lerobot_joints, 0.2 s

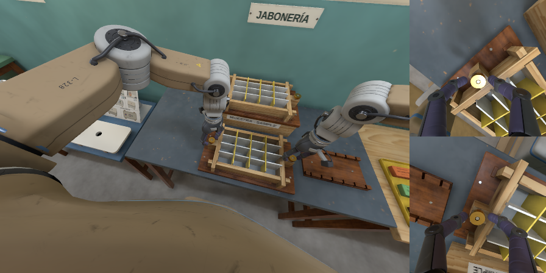R joints 99 31 -123 96 -61 5 42, 401 -274 84, -1 0 -100, -36 93 0, 38, tips 0 -27 146, 0 27 147. L joints 91 -2 -110 74 -70 6 -52, 400 70 85, 0 0 -100, 77 -63 0, 38, tips 0 28 146, 0 -27 147. Torso joints 588. Base. Head 15 57. Camera 86 17 604, 52 14 -84, 26 -97 0
{"right_j1.pos": 98.7, "right_j2.pos": 31.1, "right_j3.pos": -122.5, "right_j4.pos": 95.5, "right_j5.pos": -61.2, "right_j6.pos": 4.5, "right_j7.pos": 42.5, "right_grip.pos": 30, "right_thumb_x.pos": 0.0, "right_thumb_y.pos": -27.2, "right_thumb_z.pos": 146.4, "right_index_x.pos": 0.0, "right_index_y.pos": 26.9, "right_index_z.pos": 146.9, "left_j1.pos": 91.0, "left_j2.pos": -1.9, "left_j3.pos": -110.4, "left_j4.pos": 74.4, "left_j5.pos": -70.3, "left_j6.pos": 5.6, "left_j7.pos": -52.2, "left_grip.pos": 30, "left_thumb_x.pos": 0.0, "left_thumb_y.pos": 27.6, "left_thumb_z.pos": 146.3, "left_index_x.pos": 0.0, "left_index_y.pos": -27.3, "left_index_z.pos": 146.8, "t1.pos": 588.5, "forward.pos": 0.0, "left.pos": 0.0, "turn_left.pos": 0.0, "pan.pos": 15.0, "tilt.pos": 57.0}

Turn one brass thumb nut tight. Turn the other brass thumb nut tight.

{"right_j1.pos": 101.3, "right_j2.pos": 30.2, "right_j3.pos": -126.7, "right_j4.pos": 96.8, "right_j5.pos": -57.7, "right_j6.pos": 5.7, "right_j7.pos": 16.6, "right_grip.pos": 30, "right_thumb_x.pos": 0.0, "right_thumb_y.pos": -27.1, "right_thumb_z.pos": 146.4, "right_index_x.pos": 0.0, "right_index_y.pos": 27.6, "right_index_z.pos": 146.8, "left_j1.pos": 91.0, "left_j2.pos": -2.0, "left_j3.pos": -109.7, "left_j4.pos": 74.3, "left_j5.pos": -71.1, "left_j6.pos": 5.5, "left_j7.pos": -25.3, "left_grip.pos": 30, "left_thumb_x.pos": 0.0, "left_thumb_y.pos": 27.7, "left_thumb_z.pos": 146.2, "left_index_x.pos": 0.0, "left_index_y.pos": -27.2, "left_index_z.pos": 146.9, "t1.pos": 586.9, "forward.pos": 0.0, "left.pos": 0.0, "turn_left.pos": 0.0, "pan.pos": 15.0, "tilt.pos": 57.0}
